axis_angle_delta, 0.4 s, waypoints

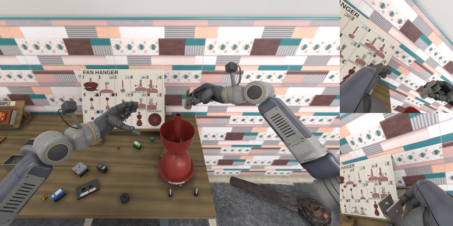R 636 -77 1064, 1 84 -54, 100 -1 1, 11, tips 16 29 124, 15 67 125, 7 45 63, -10 43 56, -22 41 51. L 527 104 1064, 20 -96 -21, -98 -21 -1, 96, tips 15 30 112, 21 -123 113, 4 -124 114, -12 -124 111, -29 -119 90. Base. Head 0 36. Camera 121 0 1378, 81 0 -59, 0 -100 0

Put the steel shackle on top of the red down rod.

right position: -9.2 3.0 6.6; rotation: 0.19 -0.07 0.98 20.0; gripper: 0.0; thumb: 0.1 1.2 -0.3; index: 0.2 -1.3 -0.4; middle: 0.0 0.0 0.0; ring: 0.0 0.0 0.0; little: 0.1 0.0 0.1
left position: 0.0 0.0 0.0; rotation: -0.11 -0.89 -0.45 0.1; thumb: 0.0 0.0 0.0; index: 0.0 0.0 -0.1; middle: 0.0 0.0 -0.1; ring: 0.0 0.0 0.0; little: 0.0 -0.1 0.0
base: 0.0 0.0 0.0
